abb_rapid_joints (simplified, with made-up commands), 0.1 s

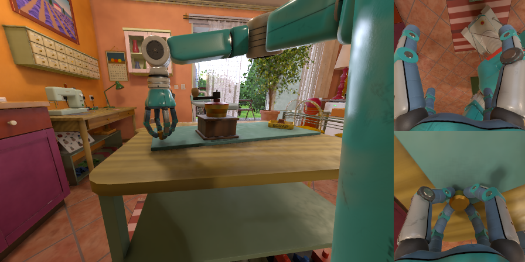R joints 96 66 -86 102 100 -80 -114, 491 -263 821, 0 0 -100, -98 20 0, 22, tips 0 -18 123, 17 0 122, 0 18 123, -18 0 123. L joints 146 39 -90 57 -43 115 -33, 412 84 1206, 0 0 -100, 0 -100 0, 126, tips 0 73 123, 73 0 123, 0 -73 123, -73 0 123. Torso joints 279. Base. Head -45 14. Camera 146 -66 923, 69 -69 -24, -71 -71 0
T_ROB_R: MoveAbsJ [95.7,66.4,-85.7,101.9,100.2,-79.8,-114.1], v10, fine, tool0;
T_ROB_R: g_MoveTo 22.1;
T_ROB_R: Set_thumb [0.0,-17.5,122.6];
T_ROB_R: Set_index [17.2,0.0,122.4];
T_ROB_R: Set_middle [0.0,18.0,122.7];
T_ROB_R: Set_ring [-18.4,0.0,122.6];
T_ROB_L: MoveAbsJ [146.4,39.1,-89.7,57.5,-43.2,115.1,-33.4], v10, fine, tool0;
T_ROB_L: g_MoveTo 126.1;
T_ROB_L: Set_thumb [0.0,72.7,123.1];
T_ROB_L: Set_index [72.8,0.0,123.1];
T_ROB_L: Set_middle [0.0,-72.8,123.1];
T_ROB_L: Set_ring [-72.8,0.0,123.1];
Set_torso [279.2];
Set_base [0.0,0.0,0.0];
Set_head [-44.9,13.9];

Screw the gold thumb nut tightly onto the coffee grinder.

T_ROB_R: MoveAbsJ [99.3,67.4,-84.3,101.1,103.6,-83.8,-116.9], v200, fine, tool0;
T_ROB_R: g_MoveTo 7.7;
T_ROB_R: Set_thumb [0.0,1.1,111.8];
T_ROB_R: Set_index [-8.5,0.0,105.7];
T_ROB_R: Set_middle [0.0,-8.8,105.8];
T_ROB_R: Set_ring [8.4,0.0,105.7];
T_ROB_L: MoveAbsJ [146.3,39.3,-89.7,57.8,-43.2,114.9,-33.3], v20, fine, tool0;
Set_torso [280.1];
